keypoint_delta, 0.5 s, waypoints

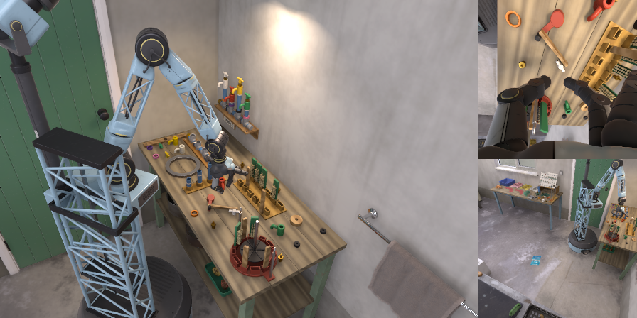R -16 1098 1258, 14 99 10, 66 -17 74, 24, tips 0 -25 176, 30 125 157, 0 23 178, -30 123 158. Base. Camera 1291, 3 59 80, 100 -5 0

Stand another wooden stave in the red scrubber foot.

R463588507514498520466492540t500499500i500499500m500500500r500503497 B500500500
